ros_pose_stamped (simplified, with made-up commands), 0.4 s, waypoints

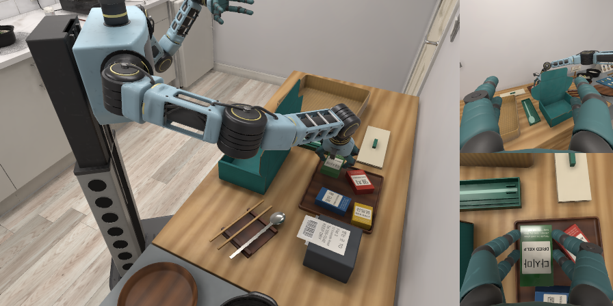R 655 -217 79, 29 34 -89, 75 -66 0, 45, tips 19 -31 131, 19 31 131, -19 34 131, -19 -34 131. L 420 228 405, 46 -88 -7, -89 -46 -4, 112, tips 19 66 131, 19 -66 131, -19 -66 131, -19 66 131. Base. Camera 183 -888 730, 14 75 -65, 98 -19 0
right_pose: {position: {x: 0.6549, y: -0.2172, z: 0.0785}, orientation: {x: -0.887, y: -0.400, z: -0.209, w: 0.097}}
right_gripper: {position: 0.0455}
right_thumb: {thumb_x: 0.0186, thumb_y: -0.0311, thumb_z: 0.1312}
right_index: {index_x: 0.0186, index_y: 0.0306, index_z: 0.1309}
right_middle: {middle_x: -0.0186, middle_y: 0.0339, middle_z: 0.1311}
right_ring: {ring_x: -0.0186, ring_y: -0.0343, ring_z: 0.1312}
left_pose: {position: {x: 0.4197, y: 0.2277, z: 0.4052}, orientation: {x: 0.618, y: -0.391, z: 0.590, w: 0.341}}
left_gripper: {position: 0.1117}
left_thumb: {thumb_x: 0.0186, thumb_y: 0.0661, thumb_z: 0.1310}
left_index: {index_x: 0.0186, index_y: -0.0661, index_z: 0.1310}
left_middle: {middle_x: -0.0186, middle_y: -0.0661, middle_z: 0.1310}
left_ring: {ring_x: -0.0186, ring_y: 0.0662, ring_z: 0.1310}
base: {forward: 0.0000, left: 0.0000, turn_left: 0.000}

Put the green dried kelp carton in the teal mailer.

right_pose: {position: {x: 0.6256, y: -0.2054, z: 0.1879}, orientation: {x: -0.930, y: -0.293, z: -0.201, w: 0.090}}
right_gripper: {position: 0.0471}
right_thumb: {thumb_x: 0.0186, thumb_y: -0.0316, thumb_z: 0.1313}
right_index: {index_x: 0.0186, index_y: 0.0318, index_z: 0.1310}
right_middle: {middle_x: -0.0186, middle_y: 0.0295, middle_z: 0.1312}
right_ring: {ring_x: -0.0186, ring_y: -0.0298, ring_z: 0.1312}
left_pose: {position: {x: 0.4192, y: 0.2277, z: 0.4054}, orientation: {x: 0.617, y: -0.392, z: 0.591, w: 0.340}}
base: {forward: -0.0001, left: 0.0001, turn_left: 0.000}
